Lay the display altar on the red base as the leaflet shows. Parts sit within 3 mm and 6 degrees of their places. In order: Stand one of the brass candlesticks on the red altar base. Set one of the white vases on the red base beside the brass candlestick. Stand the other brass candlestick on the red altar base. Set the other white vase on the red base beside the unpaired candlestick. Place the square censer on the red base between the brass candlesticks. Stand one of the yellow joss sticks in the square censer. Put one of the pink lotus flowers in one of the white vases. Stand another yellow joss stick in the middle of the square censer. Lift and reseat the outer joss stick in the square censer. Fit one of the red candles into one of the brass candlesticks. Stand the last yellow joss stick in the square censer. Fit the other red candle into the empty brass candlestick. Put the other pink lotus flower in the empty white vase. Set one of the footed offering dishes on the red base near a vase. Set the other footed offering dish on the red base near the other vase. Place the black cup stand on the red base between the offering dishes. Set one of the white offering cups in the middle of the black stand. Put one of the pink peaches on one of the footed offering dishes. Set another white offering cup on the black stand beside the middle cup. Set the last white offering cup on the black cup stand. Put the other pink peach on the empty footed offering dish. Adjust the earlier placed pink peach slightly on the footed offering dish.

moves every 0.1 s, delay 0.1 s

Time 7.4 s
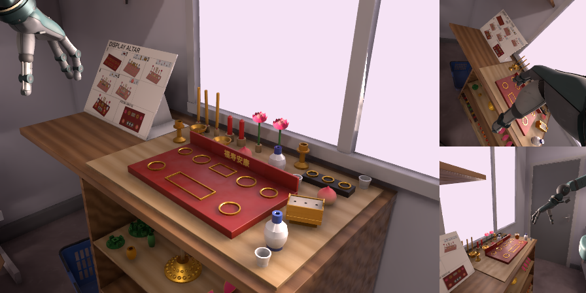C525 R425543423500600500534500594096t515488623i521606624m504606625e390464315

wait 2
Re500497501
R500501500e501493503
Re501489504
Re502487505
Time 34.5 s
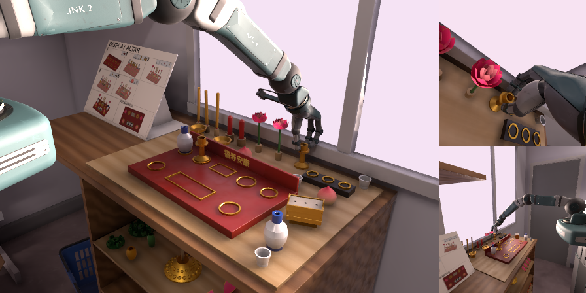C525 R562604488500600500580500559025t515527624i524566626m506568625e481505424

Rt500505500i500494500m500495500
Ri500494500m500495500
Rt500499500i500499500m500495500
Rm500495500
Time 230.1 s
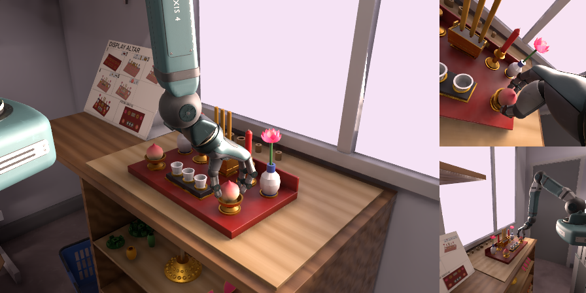C525 R510603427500600500589500545038t515519625i524573625m506572625e472464404

R500503500
R500502500
R500501500
hold
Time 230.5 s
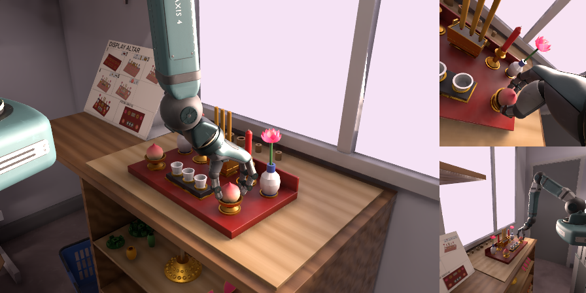C525 R510604427500600500589500545038t515519625i524573625m506572625e473465404

hold
Rt501505500i499498500m500498500
Rt501500500i500499500m500499500
Rt500498500i500502500m500502500
Rt500496500i500504500m500504500
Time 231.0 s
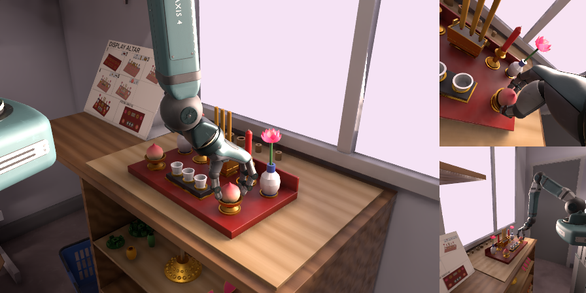C525 R510604427500600500589500545041t515517625i524574625m506572625e473465404

Rt500493500i500508500m500510500
Rt500495500m500508500
Rt500498500
Rm500501500
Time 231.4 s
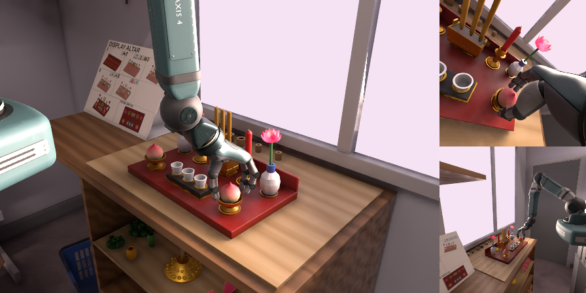C525 R510604427500600500589500545055t515512625i524581625m506582625e473465404

R499494500
R497484500500499500500
R491472501499498501500t500489500i500512500m500512500
R484461502498497503500t500477499i500523499m500523500
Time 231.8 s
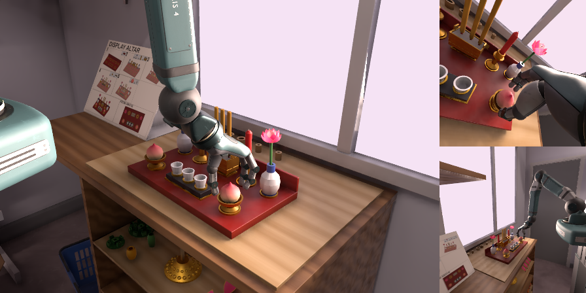C525 R508598427499600499589501546060t515509625i524585626m506585626e468459402

R478456502497497506500t500479498i500521498m500522499
R474455503496496507500i499512498m500513499
R472456504496495508500t500496499i499503500
R471458504495495508500i500501500m500501500
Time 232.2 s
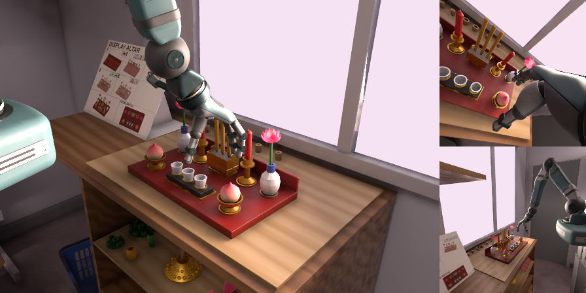C525 R497578428491599494585511551096t515489623i524606624m506606625e448442395

R474465504496495507500
R480476503497497505500
R488487503498498503500
R495495502
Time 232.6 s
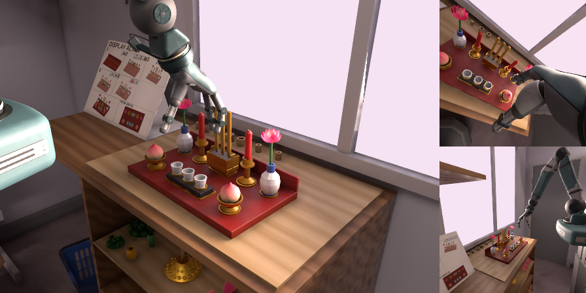C525 R488567428484598489581519555096t515488623i524606624m506606625e435436389

hold
hold
R500500501500500500500
hold
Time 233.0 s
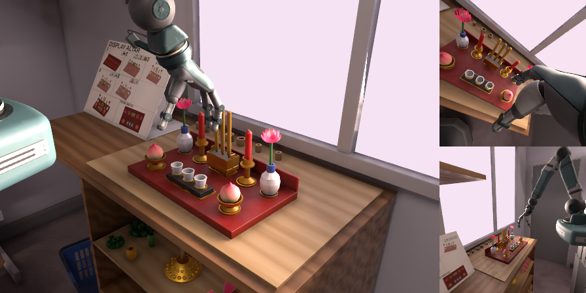C525 R488567429484598489581520555096t515488623i524606624m506606625e435436389

hold
hold
hold
hold
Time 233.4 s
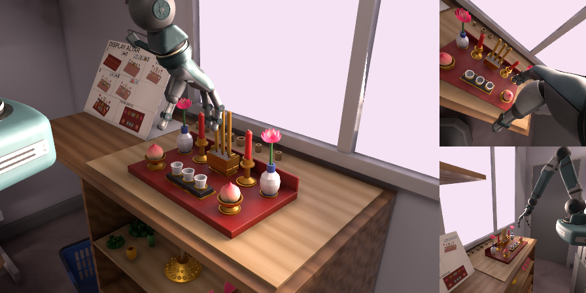C525 R488567429484598489581520555096t515488623i524606624m506606625e435436389

done
